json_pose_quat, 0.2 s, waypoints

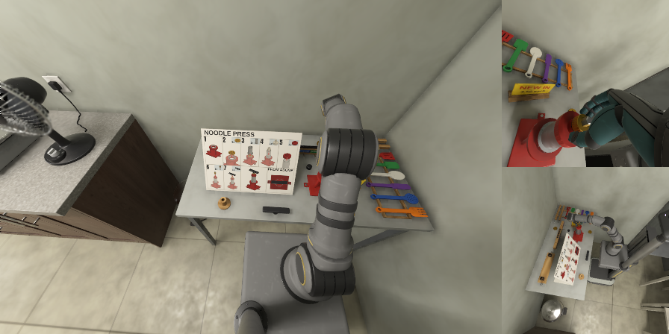R 449 -171 223, 0 0 -100, -63 -78 0, 34, tips 13 16 104, 18 62 105, 3 62 105. Base. Head 3 54. Camera 14 162 737, 59 3 -81, 5 -100 0
{"arm": {"position": [0.449, -0.171, 0.223], "rotation": [0.000, -0.942, 0.335, 0.000], "gripper": 0.034, "thumb": [0.013, 0.016, 0.104], "index": [0.018, 0.062, 0.105], "middle": [0.003, 0.062, 0.105]}, "base": [0.000, 0.000, 0.000], "head": [0.051, 0.944]}

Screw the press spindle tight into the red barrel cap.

{"arm": {"position": [0.449, -0.171, 0.224], "rotation": [0.000, -0.999, 0.048, 0.000], "gripper": 0.038, "thumb": [0.013, 0.014, 0.104], "index": [0.018, 0.064, 0.106], "middle": [0.003, 0.065, 0.105]}, "head": [0.049, 0.942]}
